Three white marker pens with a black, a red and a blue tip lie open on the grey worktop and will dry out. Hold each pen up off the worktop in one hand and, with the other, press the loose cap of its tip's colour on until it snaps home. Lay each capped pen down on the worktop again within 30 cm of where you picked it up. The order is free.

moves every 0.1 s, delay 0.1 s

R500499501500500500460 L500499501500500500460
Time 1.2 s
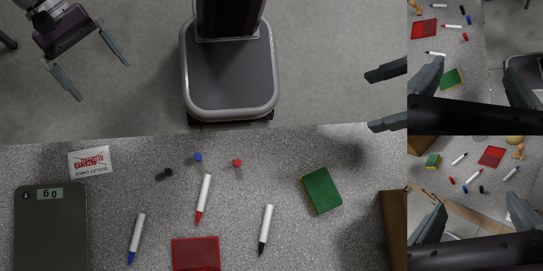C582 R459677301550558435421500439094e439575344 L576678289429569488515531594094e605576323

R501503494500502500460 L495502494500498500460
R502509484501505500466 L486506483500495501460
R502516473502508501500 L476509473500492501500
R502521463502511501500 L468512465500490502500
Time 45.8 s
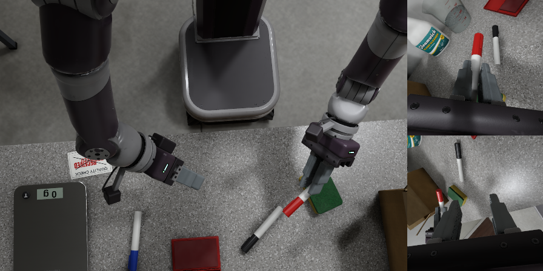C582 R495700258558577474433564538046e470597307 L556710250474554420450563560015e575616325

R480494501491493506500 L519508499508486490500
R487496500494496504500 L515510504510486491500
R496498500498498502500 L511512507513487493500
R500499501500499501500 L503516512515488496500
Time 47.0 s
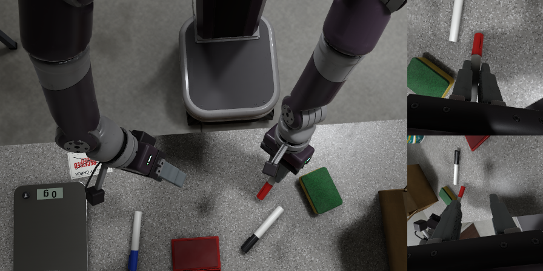C582 R487698258555579471424561524046e466594310 L539729260489589455430525567015e559617317

L450499494497500519500
L456495491495500517500e501534521
L468494490494500514500
Re500501499 L477495489494499511500e499519506
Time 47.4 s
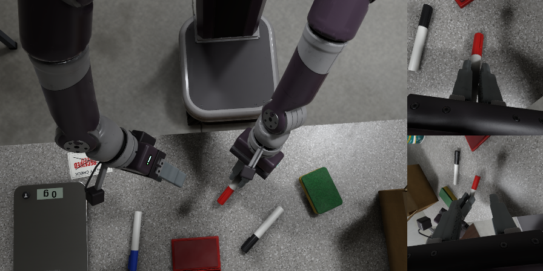C582 R487698258555579471424561523046e466594309 L519729257468582453425509566015e559632328

Re500500497 L480494490494499509500e498513502
Re500500497 L480494491493499509500e496510500
Re500500497 L478494490492499509500e494511498
L477494487492498510500
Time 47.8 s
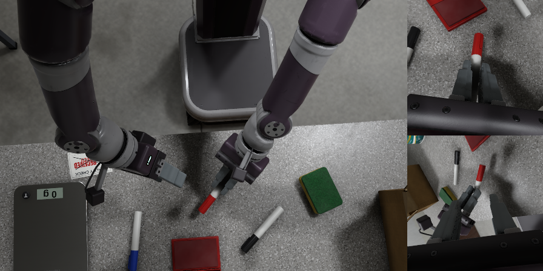C582 R487698258555579471424561524046e466594309 L509728253458573446423503564016e557638329

L480502488493498509500
L487515491495499506500
L494524495
Re500501498 L498522498e494516489
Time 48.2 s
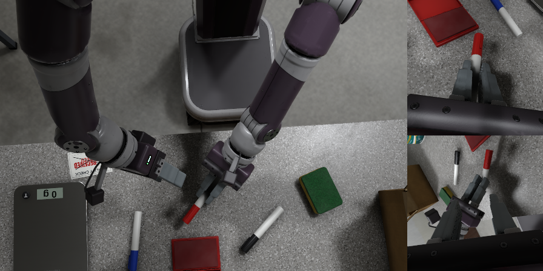C582 R487698258555579471424561524046e466593309 L501732248452564440422500563016e554645327

Re500500497 L501514500e495508491
L502506501499500500500e498503496
L502500501499499500520
hold
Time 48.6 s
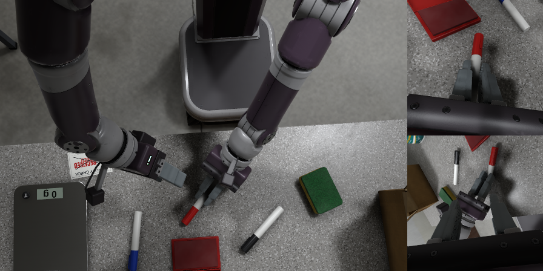C582 R487698258555579471424561524046e466593308 L501738248452563440422500563018e552650324

L501499502500500500500
hold
hold
hold
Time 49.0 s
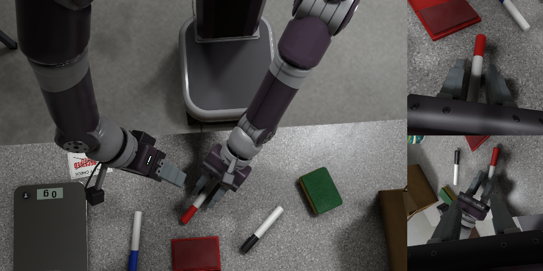C582 R487698258555579471424561524046e465593308 L501738248452563439422500562036e552650324

hold
hold
hold
R502499502
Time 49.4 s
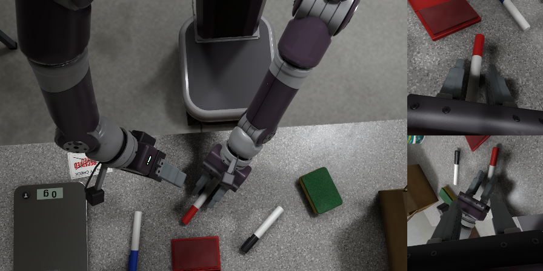C582 R487698258555579471424561524046e465593308 L501738248452563440422500562036e552650324

hold
hold
hold
L502487504500500500524
Re500501500 L504475506e501472500
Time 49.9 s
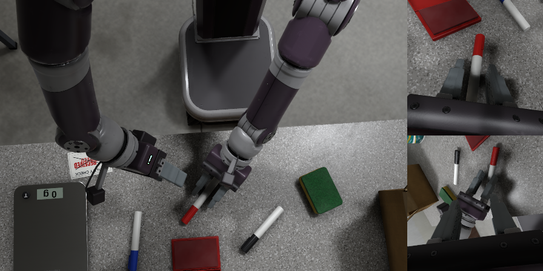C582 R487698258555579471424561524046e466593308 L501738248452563440422500562036e552650324

L507466509
L509462511
R501499501 L510460514
L511457515
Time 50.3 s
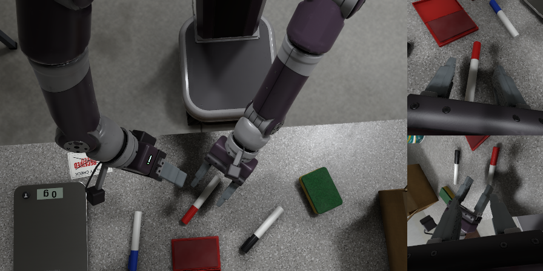C582 R487698258555579471425561524046e466593308 L503725251452563439422500562060e554636326

L512458515
L512460515
L510468513
L507476509
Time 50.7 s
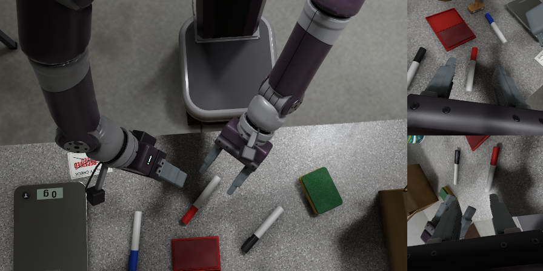C582 R487698258555579471425561524046e466593308 L509707258452563439422500562060e558619333

L503486505
hold
hold
hold
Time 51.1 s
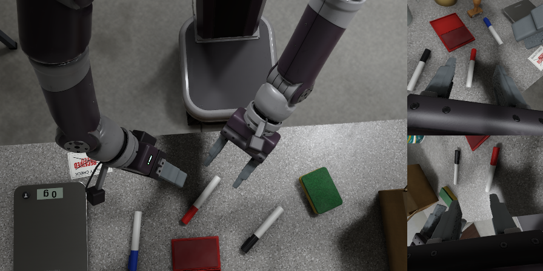C582 R487698258555579471424561524046e466593308 L510701260452563439422500562060e559612335

hold
hold
hold
hold
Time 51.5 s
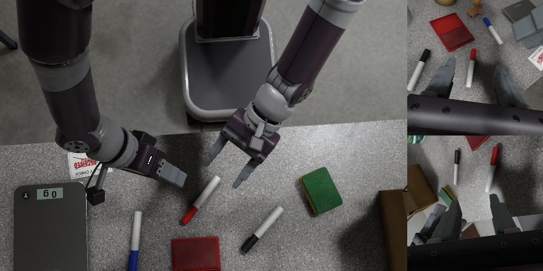C582 R487698258555579471424561524046e466593308 L510701260452564440422500562060e559612335

L501499501
hold
hold
hold
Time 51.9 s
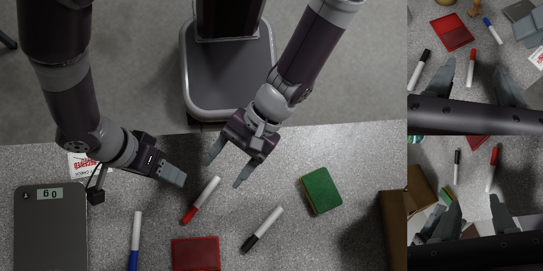C582 R487698258555579471424561524046e466593308 L510701260452564440422500562060e559612334

done
